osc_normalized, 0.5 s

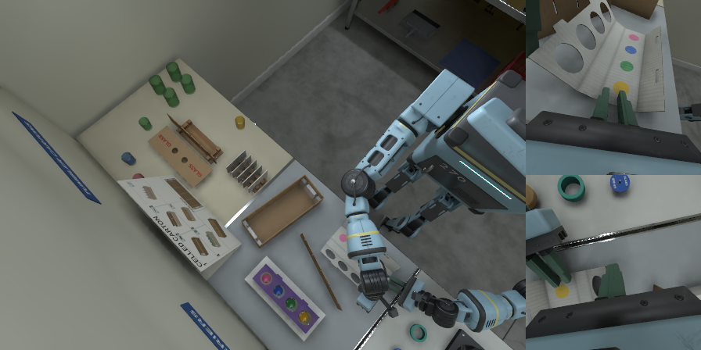R 577 61 891, 12 42 -90, 99 -2 12, 0. L 461 68 839, 10 -81 -57, -99 -11 -1, 16. Base. Camera 776 -283 2054, -23 -22 -95, -69 72 0

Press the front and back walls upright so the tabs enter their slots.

[-0.232, -0.012, 0.131, 0.267, -0.007, 0.039, 1.00, 0.000, 0.000, 0.000, 0.000, 0.000, 0.000, 0.71, 0.000, 0.000, 0.000]
